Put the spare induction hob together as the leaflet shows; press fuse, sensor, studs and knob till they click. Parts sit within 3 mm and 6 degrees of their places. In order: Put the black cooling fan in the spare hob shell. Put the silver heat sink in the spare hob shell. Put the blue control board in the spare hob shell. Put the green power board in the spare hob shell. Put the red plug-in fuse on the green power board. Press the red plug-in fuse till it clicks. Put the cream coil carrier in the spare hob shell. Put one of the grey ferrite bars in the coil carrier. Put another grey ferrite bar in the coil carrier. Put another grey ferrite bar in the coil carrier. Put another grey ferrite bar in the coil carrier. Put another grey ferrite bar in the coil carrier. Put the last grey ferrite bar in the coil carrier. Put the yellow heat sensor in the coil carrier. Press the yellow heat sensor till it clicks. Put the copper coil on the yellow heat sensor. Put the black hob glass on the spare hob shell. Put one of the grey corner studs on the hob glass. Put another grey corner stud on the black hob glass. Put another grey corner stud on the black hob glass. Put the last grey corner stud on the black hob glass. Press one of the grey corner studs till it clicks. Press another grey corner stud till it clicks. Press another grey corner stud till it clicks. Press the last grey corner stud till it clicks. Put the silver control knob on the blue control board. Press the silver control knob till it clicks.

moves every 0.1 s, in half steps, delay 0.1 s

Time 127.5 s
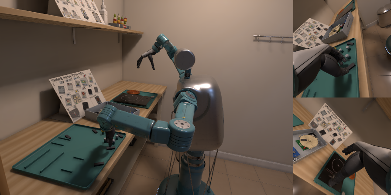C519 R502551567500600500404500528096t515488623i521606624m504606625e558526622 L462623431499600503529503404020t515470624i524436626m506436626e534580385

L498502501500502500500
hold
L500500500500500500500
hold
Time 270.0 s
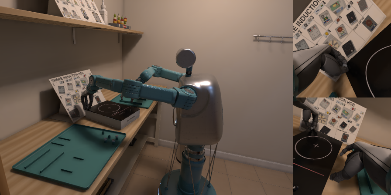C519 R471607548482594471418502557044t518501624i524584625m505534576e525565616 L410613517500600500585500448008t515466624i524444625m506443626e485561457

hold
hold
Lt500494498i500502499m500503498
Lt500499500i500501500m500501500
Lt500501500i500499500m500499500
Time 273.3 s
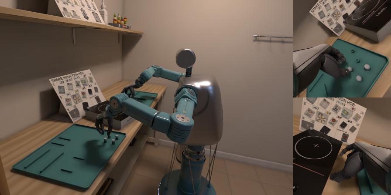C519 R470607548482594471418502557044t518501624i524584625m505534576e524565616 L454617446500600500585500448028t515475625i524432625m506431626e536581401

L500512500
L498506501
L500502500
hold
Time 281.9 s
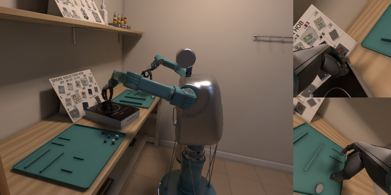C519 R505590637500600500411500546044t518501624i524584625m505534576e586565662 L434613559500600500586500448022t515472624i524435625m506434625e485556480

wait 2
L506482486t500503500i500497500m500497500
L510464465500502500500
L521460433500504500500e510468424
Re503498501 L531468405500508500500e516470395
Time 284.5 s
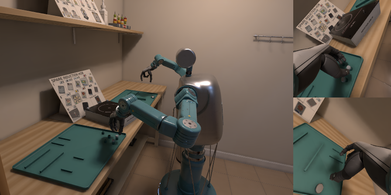C519 R505590637500600500411500546044t518501624i524584625m505534576e586565662 L468619454500600500570500428028t515475624i524432625m506432625e543585399

hold
hold
hold
L500508500
L500516500
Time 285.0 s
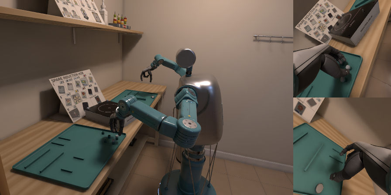C519 R505590637500600500411500546044t518501624i524584625m505534576e586565662 L468620454500600500569500428028t515475624i524432625m506432625e543585399

L500522500
L500522500
L500516500
L500508500
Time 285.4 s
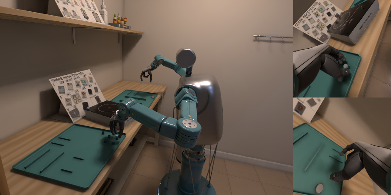C519 R505590636500600500411500546044t518501624i524584625m505534576e586565662 L468624454500600500569500428028t515475624i524432625m506432625e544586399

L500504500
hold
hold
Lt500496500i500502500m500503500
Lt500494500i500505500m500505500
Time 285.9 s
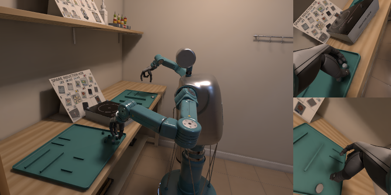C519 R505590637500600500411500546044t518501624i524584625m505534576e586565662 L468625454500600500569500428027t515474624i524432625m506432625e544586399

Lt500494500
Lt500495500i500505500m500505500
Lt500495500i500505500m500505500
Lt500496500i500505500m500505500
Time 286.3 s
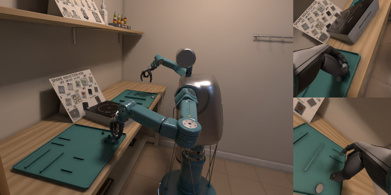C519 R505590637500600500411500546044t518501624i524584625m505534576e586565662 L468625454500600500569500428016t515468625i524437625m506437625e544586399

Lt500495500i500505500m500505500
Lt500500499i500505500m500501500
Li500505500m500499500
Lt500494498i499502499m500503498
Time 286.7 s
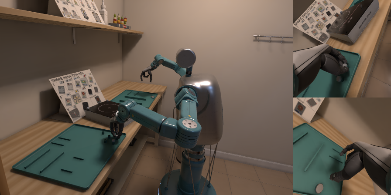C519 R505590637500600500411500546044t518501624i524584625m505534576e586565662 L468625454500600500569500428011t515467624i525443626m507440626e544586399

Lt501488497i498503498m500506498
Lm500505498
Lt501488497i499504498m499505498
Li499506498m499506498
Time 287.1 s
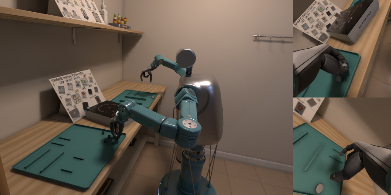C519 R505590636500600500411500546044t518501624i524584625m505534576e586565662 L468625454500600500569500428008t515464624i524442625m507441625e544586399

hold
hold
L501478502
L499454511
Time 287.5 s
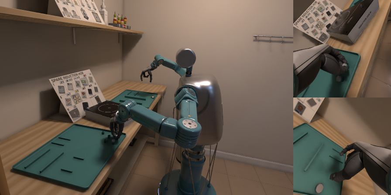C519 R505590637500600500411500546044t518501624i524584625m505534576e586565662 L468625454500600500569500428008t515464624i524442625m506441626e544586399

L499434538
L500426569
L501442598
L501468611m500506497
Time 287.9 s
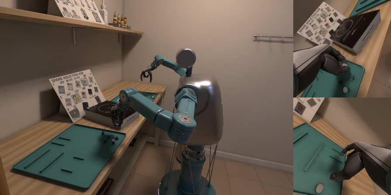C519 R505590636500600500411500546044t518501624i524584625m505534576e586565662 L468610467500600500569500428008t515464624i524442625m506441626e534578401

L502486596t501487496i499506498m500507497
L504496572t501485495i499507497m500508496
L501502544
L499504523
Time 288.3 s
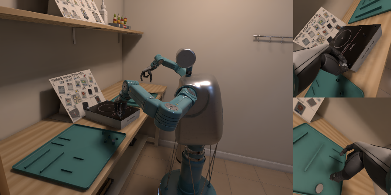C519 R505590637500600500411500546044t518501624i524584625m505534576e586565662 L468608484500600500569500428007t515464624i524443625m506441625e523571406

L501504510i498507498
L501504504
hold
hold
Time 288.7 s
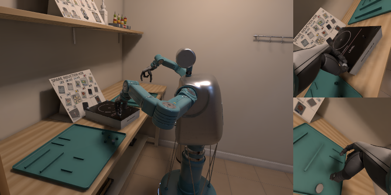C519 R505590636500600500411500546044t518501624i524584625m505534576e586565662 L468609485500600500569500428007t515464624i524443625m506441625e522571406

hold
L500504500
L500508500
L500510500
L500510500
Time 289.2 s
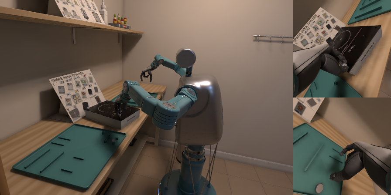C519 R505590637500600500411500546044t518501624i524584625m505534576e586565662 L468610485500600500569500428007t515464624i524443625m506441625e522571406

L500512500
L500512500
L500510500
L500506500
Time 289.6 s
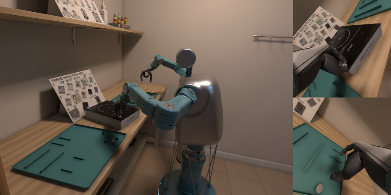C519 R505590637500600500411500546044t518501624i524584625m505534576e586565662 L468612485500600500569500428007t515464624i524443625m506441625e523571406

L500504500
hold
hold
hold
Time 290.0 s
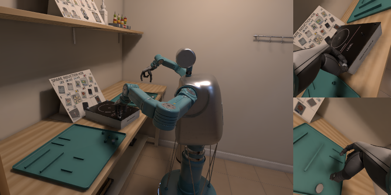C519 R505590636500600500411500546044t518501624i524584625m505534576e586565662 L468613485500600500569500428007t515464624i524443625m506441625e523572406

Lt501492498i499504499m500504499
Lt501500500i500500501m500501500
Lt500501500i500499500m500499500
Lt500501500i500498500m500498500
Lt500502499i500498499m500498499
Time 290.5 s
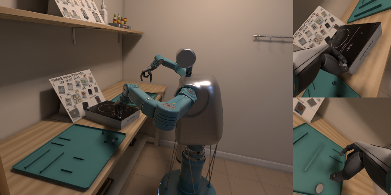C519 R505590636500600500411500546044t518501624i524584625m505534576e586565662 L468613485500600500569500428011t515466625i524442626m507440626e523572406

Lt500502500i500497500m500497500
Lt500505500i500494500m500494500
Lm500496500
hold
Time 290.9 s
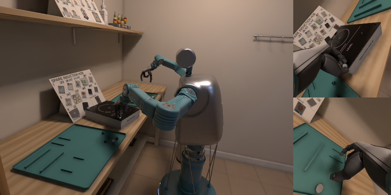C519 R505590637500600500411500546044t518501624i524584625m505534576e586565662 L468613485500600500569500428016t515468624i524439626m507437625e523572406

hold
hold
hold
L493484490500506500500t500503500i500497500m500497500
L484468476500512500500
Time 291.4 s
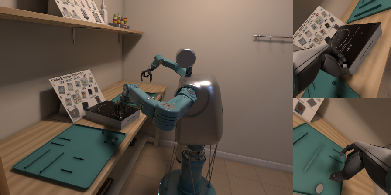C519 R505590637500600500411500546044t518501624i524584625m505534576e586565662 L468612484500600500568500427023t515472625i524434626m507434625e523572406

L466472450500526500500
L452484427500540500500
L454494412500550500500
L468498403498554501500
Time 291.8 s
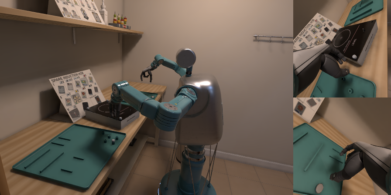C519 R505590636500600500411500546044t518501624i524584625m505534576e586565662 L459608470501600501546500411028t515474625i524432626m507432625e524572405

L496500399499554503500
L520504402498554501500
L531522411498548501500
L531542425498538501500
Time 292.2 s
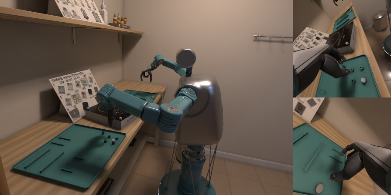C519 R505590636500600500411500546044t518501624i524584625m505534576e586565662 L460608452500600501514501401028t515474625i524432626m507432625e525573405

L523550453498524501500
L512544477498512501500
L504530492
L499520498
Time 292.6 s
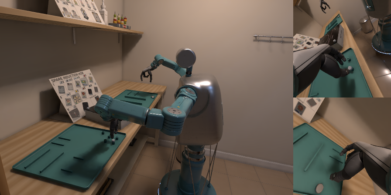C519 R505590637500600500411500546044t518501624i524584625m505534576e586565662 L464618443499600500498500400028t515474625i524432626m507432625e529575403

L500510500499500498500
L501504502
L501502502
hold
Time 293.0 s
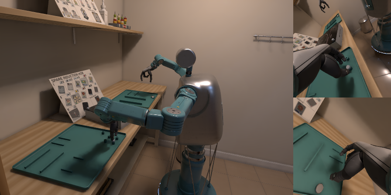C519 R505590637500600500411500546044t518501624i524584625m505534576e586565662 L464620443500600500498500400028t515474625i524432626m507432625e529576403

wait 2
L500508500
L500518500
L500522500
L500522500
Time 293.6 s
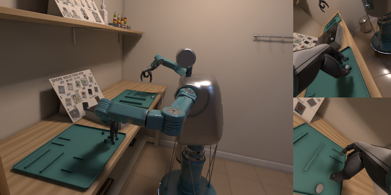C519 R505590636500600500411500546044t518501624i524584625m505534576e586565662 L464622443500600500498500400028t515474625i524432626m507432625e529576403

L500516500
L500510500
hold
hold
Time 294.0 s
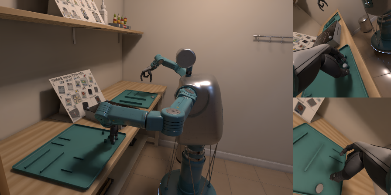C519 R505590636500600500411500546044t518501624i524584625m505534576e586565662 L464625443500600500498500400028t515474625i524432626m507432625e529576403

hold
Lt500494500i500506500m500505500
hold
Lt500494500i500506500m500505500
Lt500495500i500506500m500505500
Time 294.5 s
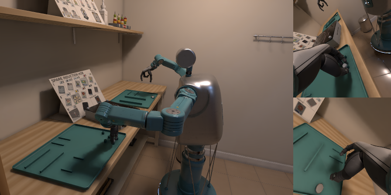C519 R505590637500600500411500546044t518501624i524584625m505534576e586565662 L464625443500600500498500400019t515470625i524437626m507436625e529576403

Lt500495500i500506500m500505500
Lt500495500i500506500m500505500
Lt500499500i500507500m500505500
Lt500496499i499503499m500502499
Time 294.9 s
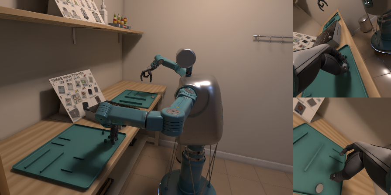C519 R505590637500600500411500546044t518501624i524584625m505534576e586565662 L464625443500600500498500400010t515466625i525442626m507440626e529576403

Lt501490497i498505498m500503498
Lt502483494i498506497m499505497
Lt502482494i498507497m499506497
Lt502483494i498509497m499508497
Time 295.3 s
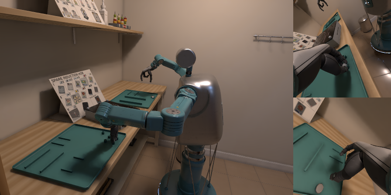C519 R505590636500600500411500546044t518501624i524584625m505534576e586565662 L464625443500600500498500400008t515465624i524443626m506441625e529576403

hold
hold
L501474504
L505448511
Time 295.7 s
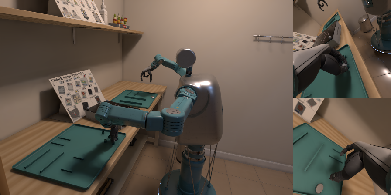C519 R505590636500600500411500546044t518501624i524584625m505534576e586565662 L465625443500600500498500400007t515464624i524443626m506442625e529576403

L521428535
L540424561
L558442587
L567468603
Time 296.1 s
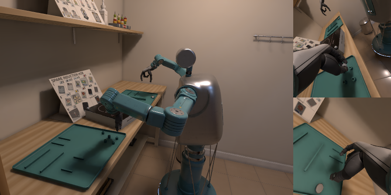C519 R505590637500600500411500546044t518501624i524584625m505534576e586565662 L471610452500600499498499400007t515464624i524443626m506442625e530575403

L566488611
L561498617
L552500622
L542500627
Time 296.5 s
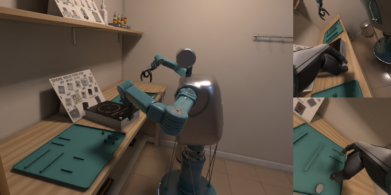C519 R505590636500600500411500546044t518501624i524584625m505534576e586565662 L486607480500600499498499400007t515464624i524443626m506442625e527574404

Re501500502 L528500632e421462543
L518500633e410454559
L512502632e404454576
L507504630e408456589
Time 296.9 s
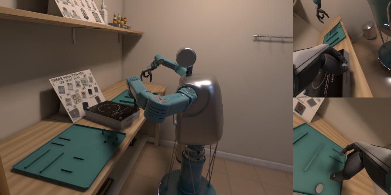C519 R505590636500600500411500546044t518501624i524584625m505534576e586565662 L491607508500600499498499400007t515464624i524443626m506442625e509565416

L502504608e429464583
L502504581
L501508550
L498508528
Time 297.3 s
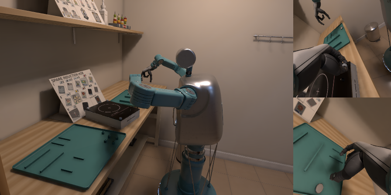C519 R505590637500600500411500546044t518501624i524584625m505534576e585566662 L492608526500600499498499400007t515464624i524443626m506442625e497559431

L497506511
L499504504
hold
Lt501485495i498510496
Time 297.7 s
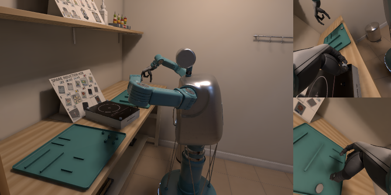C519 R505590636500600500411500546044t518501624i524584625m505534576e586566662 L491609527500600500498500400007t515464624i524443626m506442625e496559432

hold
hold
L499504498
L499508498
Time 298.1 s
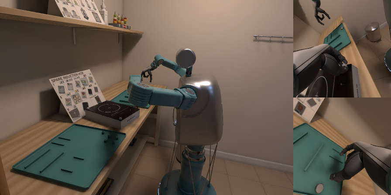C519 R505590637500600500411500546044t518501624i524584625m505534576e586566662 L491609527500600500498500400007t514464624i524444626m506442625e496559432

L500510500
L500510500
L500512500
L500512500
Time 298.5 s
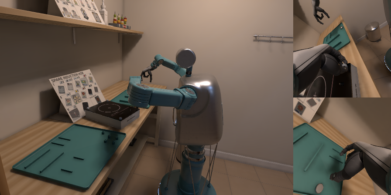C519 R505590637500600500411500546044t518501624i524584625m505534576e586566662 L491611527500600500498500400007t514464624i524444626m506442625e496560432

L500510500
L500508500
hold
hold
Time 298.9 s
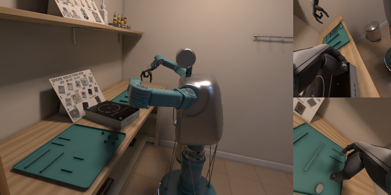C519 R505590637500600500411500546044t518501624i524584625m505534576e586566662 L491613527500600500498500400007t514464624i524444626m506442625e496561432

hold
Lt501492498i499504499m500504499
Lt501500500i500501500m500501500
Lt500501500i500499500m500499500
Lt500501500i500498500m500498500
Lt500501500i500498500m500498500
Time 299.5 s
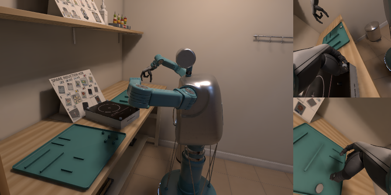C519 R505590637500600500411500546044t518501624i524584625m505534576e586566662 L491613527500600500498500400010t514466625i524443626m506441626e496561432

Lt500502500i500497500m500497500
Lt500506499i500492499m500493499
Lt501507499i499493499m500494499
Lt501504500i499495500m500497500
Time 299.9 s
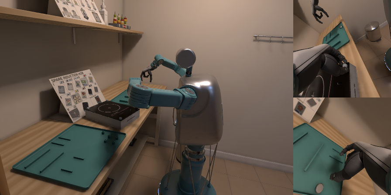C519 R505590637500600500411500546044t518501624i524584625m505534576e586566662 L491613527500600500498500400015t514468625i524439626m506437626e496561432

Lt501501500
hold
Lt500499500i500501500
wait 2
L500480500
L500464500
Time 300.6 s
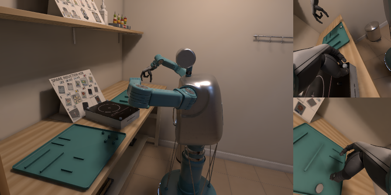C519 R505590637500600500411500546044t518501624i524584625m505534576e586566662 L491613527500600500498500400023t515472624i523435626m506434625e496561432

L500472500
hold
hold
hold
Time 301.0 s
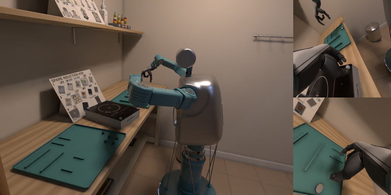C519 R505590637500600500411500546044t518501624i524584625m505534576e586566662 L491608527500600500498500400022t515472624i523435626m506434625e496559432

Lt504498500i501495500m501500500
Lt527487498i503474500m501488503
Lt546468485i503446491m501460503
Lt547451469i502435478m499430490
Lt524442457i500451476m498433480
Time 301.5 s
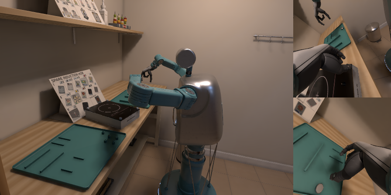C519 R505590636500600500411500546044t518501624i524584625m505534576e586566662 L491608527500600500498500400035t550454619i527398624m507410630e496559432

Lt499451460m497452474
Lt487468474i500491492
Lt492488490i499501501m499492493
Lt495505505i493522517m499520514
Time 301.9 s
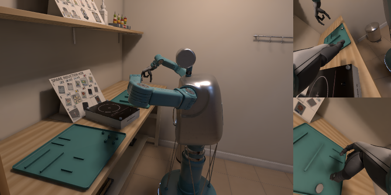C519 R505590637500600500411500546044t518501624i524584625m505534576e586566662 L491608527500600500498500400028t560398574i526361602m504350605e496559432

Lt494522514i490555526m499568520
Lt483536513i493577520m501600489
Lt471545503i498570506m502582459
Lt471539495i500540497m503542451
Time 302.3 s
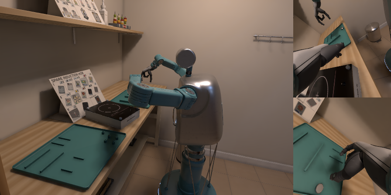C519 R505590637500600500411500546044t518501624i524584625m505534576e586566662 L491608527500600500498500400000t552415586i517411628m503414624e496560432

hold
Lt490511497
Lt493507498i499498500m500501497
L497496499503500497500i499496500
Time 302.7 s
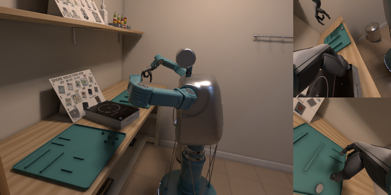C519 R505590637500600500411500546044t518501624i524584625m505534576e586566662 L491608527500600500498500400000t530448585i518459622m506456575e496560432

L495490497510500491500i499495500
L492488496514500485500t494505498i498492501
L494490495514500485500t494506497i498492501
L495494497512500490500i497491502
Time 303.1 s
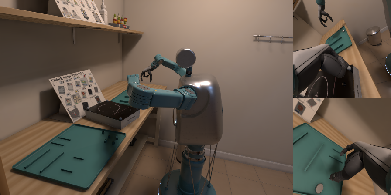C519 R505590636500600500411500546044t518501624i524584625m505534576e586566662 L490606527508599507498507400000t526454584i518456622m506456575e497563429

L497498499506500494500t497503498i498493503
L498502501503500497500t497501498i499498501
L498502501501500497500e501498497
L500502500i500502500e501494502
